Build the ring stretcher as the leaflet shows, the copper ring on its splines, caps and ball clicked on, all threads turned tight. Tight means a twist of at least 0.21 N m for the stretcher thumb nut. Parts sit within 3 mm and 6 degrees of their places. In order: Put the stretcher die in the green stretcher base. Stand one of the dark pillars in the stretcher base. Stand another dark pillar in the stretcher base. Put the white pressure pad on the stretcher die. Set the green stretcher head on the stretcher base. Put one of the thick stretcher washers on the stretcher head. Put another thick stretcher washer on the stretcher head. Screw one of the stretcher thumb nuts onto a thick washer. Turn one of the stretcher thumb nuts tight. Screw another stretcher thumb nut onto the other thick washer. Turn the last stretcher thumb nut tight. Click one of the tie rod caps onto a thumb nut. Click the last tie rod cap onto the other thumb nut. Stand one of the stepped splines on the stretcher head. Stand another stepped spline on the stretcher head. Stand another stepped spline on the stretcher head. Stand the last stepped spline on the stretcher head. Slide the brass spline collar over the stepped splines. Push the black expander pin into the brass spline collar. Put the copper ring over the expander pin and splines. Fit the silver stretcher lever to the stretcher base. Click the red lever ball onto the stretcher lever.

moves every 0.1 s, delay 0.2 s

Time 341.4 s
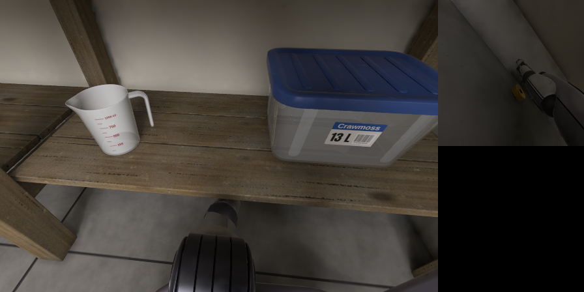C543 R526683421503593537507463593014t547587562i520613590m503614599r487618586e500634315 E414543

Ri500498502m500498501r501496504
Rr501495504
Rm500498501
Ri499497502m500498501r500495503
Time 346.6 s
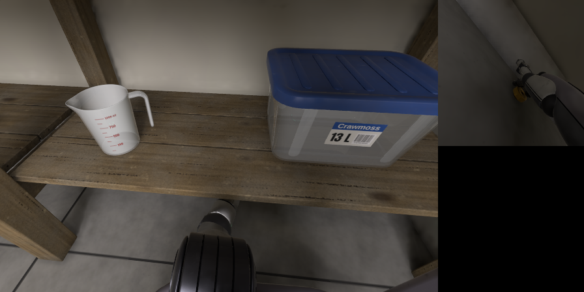C543 R525683415503593537507463593000t547587562i517594602m503605602r488589602e496638310 E414543

Ri502502499r502501500
Ri502502499
Ri500502499r501500500
Ri499501500
Re496498502
Ri499500500e490495506
Re484492509
Re484491510
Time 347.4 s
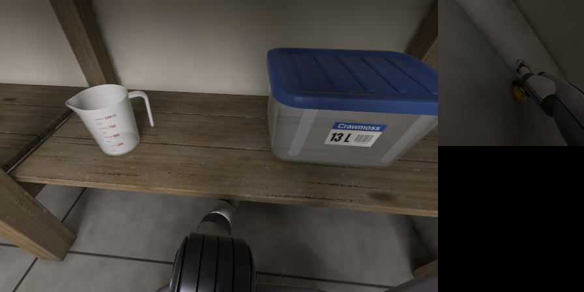C543 R525684415503593537507463593000t547587562i519594602m503605602r489590602e496638310 E414543

hold
hold
hold
hold
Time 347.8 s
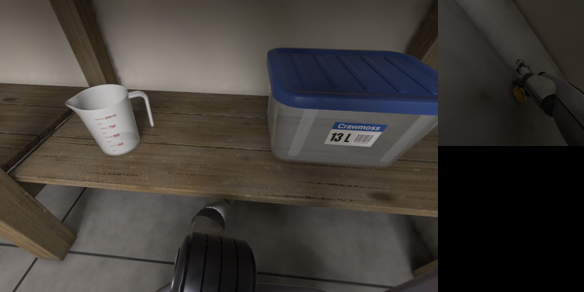C543 R525684415502593537507463593000t547587562i518594602m503605602r489590602e491636313 E414543

hold
B500501500
B500508500
B500519500
B500532500
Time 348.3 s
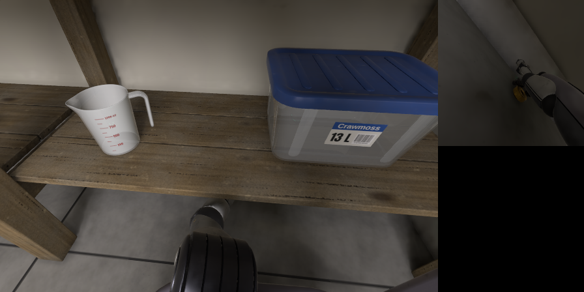C543 R525684415503593537507463593000t547587562i518594602m503605602r489590602e491636313 E414543

B500542500
B500551500
B500558500
B500564500
